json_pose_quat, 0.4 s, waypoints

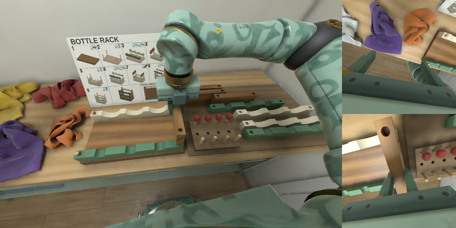R 417 -80 145, 0 0 -100, -8 -100 0, 26. L 450 458 270, 0 0 -100, 0 -100 0, 110. Base. Camera 183 -14 445, 59 -12 -80, -20 -98 0
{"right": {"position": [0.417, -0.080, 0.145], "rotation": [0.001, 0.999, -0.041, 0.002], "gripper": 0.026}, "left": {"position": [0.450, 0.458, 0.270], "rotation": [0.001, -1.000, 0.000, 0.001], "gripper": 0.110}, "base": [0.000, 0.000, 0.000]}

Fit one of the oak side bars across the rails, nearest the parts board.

{"right": {"position": [0.417, -0.080, 0.131], "rotation": [0.001, 0.999, -0.041, 0.003], "gripper": 0.000}, "left": {"rotation": [0.000, -1.000, 0.000, 0.000]}}
